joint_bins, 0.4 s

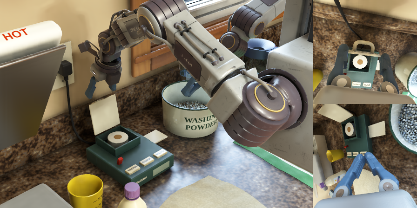R joints 120 25 53 118 26 13 -2, 407 -22 194, 41 49 -76, 12 -86 -49, 0. L joints 120 -1 20 66 22 -31 -12, 576 147 196, 37 -2 -93, -9 -100 -2, 62. Torso joints 732. Base. Camera -317 814 784, 62 -61 -50, -70 -72 1

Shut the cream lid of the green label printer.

128 128 128 128 128 128 128 3 120 129 130 138 129 150 138 218 128 128 128 128
